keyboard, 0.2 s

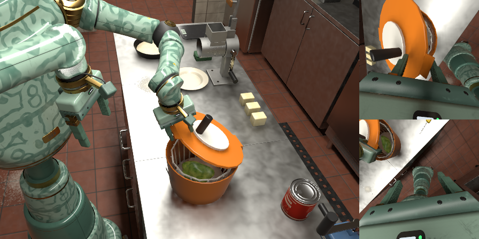R -166 525 514, 16 99 1, -29 6 -95, 92. L 41 704 674, 24 97 10, -90 26 -36, 55. Camera 1905, 4 69 72, 100 -5 0

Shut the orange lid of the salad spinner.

R> a10 f34 s21 q5 l3 L> a14 f36 s5 i2 l6 x1
